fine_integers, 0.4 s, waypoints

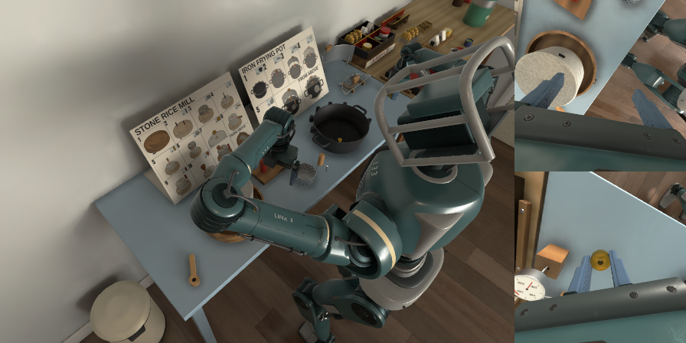R 383 -626 67, -1 0 -100, -61 79 0, 28. L 359 146 233, 0 1 -100, -95 -31 0, 110. Base. Camera -34 601 1032, 43 -42 -80, -69 -72 1
38307,-62634,6656,10041,-29688,18,2835,35948,14645,23287,-25317,18475,92,11000,0,0,0

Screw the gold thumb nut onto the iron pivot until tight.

42198,-53760,10030,17527,-25995,-98,0,35957,14650,23282,-25317,18477,87,11000,4,15,0
